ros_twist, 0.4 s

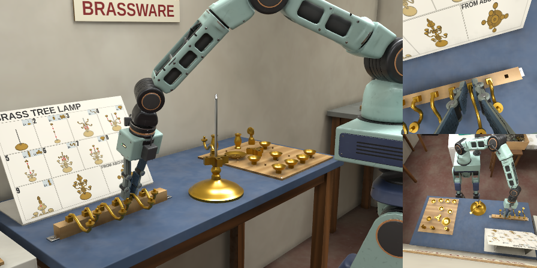R 555 393 51, 34 -3 -94, -8 -100 0, 14. Base. Camera -272 1116 460, 61 -76 -23, -78 -63 -1

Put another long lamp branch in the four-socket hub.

twist: {linear: {x: 0.000, y: 0.000, z: 0.011}, angular: {x: 0.00, y: 0.00, z: 0.00}}
gripper: {position: 0.000}
cmd_vel: {linear: {x: 0.000, y: 0.000}, angular: {z: 0.000}}
